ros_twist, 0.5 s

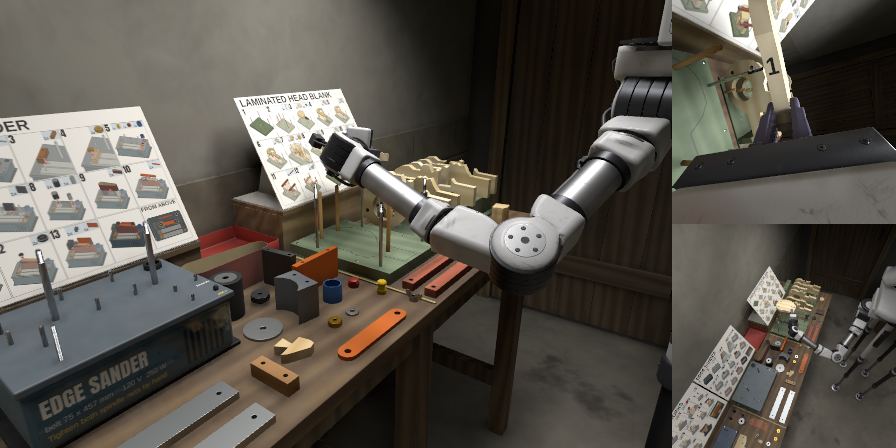R 764 100 1048, 43 -88 -19, 1 -21 98, 18. Base. Camera 110 920 1248, 64 -69 -33, -74 -67 -2

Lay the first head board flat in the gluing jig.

twist: {linear: {x: -0.003, y: 0.080, z: -0.117}, angular: {x: -0.35, y: -0.01, z: -0.10}}
gripper: {position: 0.000}
cmd_vel: {linear: {x: 0.000, y: 0.000}, angular: {z: 0.000}}
